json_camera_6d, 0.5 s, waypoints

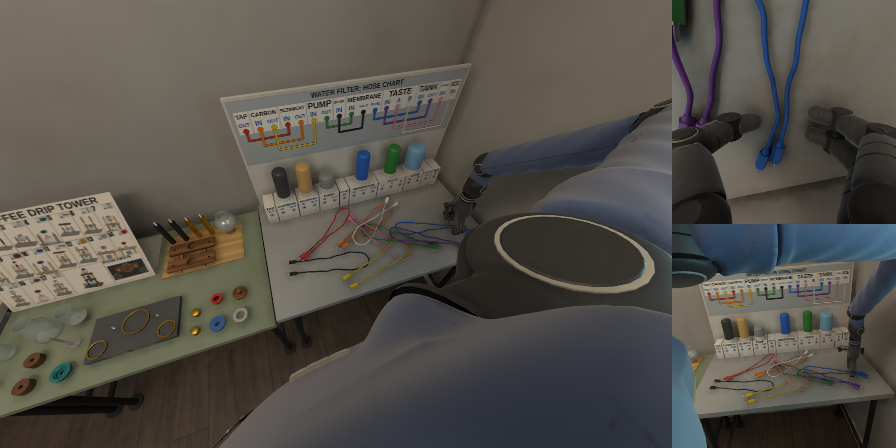R 557 4 1126, 1 62 79, 4 -79 62, 54, tips 0 -39 164, 15 38 165, -15 38 165. Base. Head -34 52. Camera 905, 0 -62 -79
{"arm": {"position": [0.557, 0.004, 1.126], "rotation": [-0.999, -0.028, 0.030, 0.041, -0.787, 0.616], "gripper": 0.054, "thumb": [0.000, -0.039, 0.164], "index": [0.015, 0.038, 0.165], "middle": [-0.015, 0.038, 0.165]}, "base": [0.000, 0.000, 0.000], "head": [-0.601, 0.901]}

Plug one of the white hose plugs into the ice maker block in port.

{"arm": {"position": [0.553, -0.034, 1.075], "rotation": [-1.000, -0.001, 0.009, 0.006, -0.787, 0.617], "gripper": 0.054, "thumb": [0.000, -0.039, 0.164], "index": [0.015, 0.037, 0.164], "middle": [-0.015, 0.037, 0.164]}, "base": [0.000, 0.000, 0.000], "head": [-0.601, 0.901]}
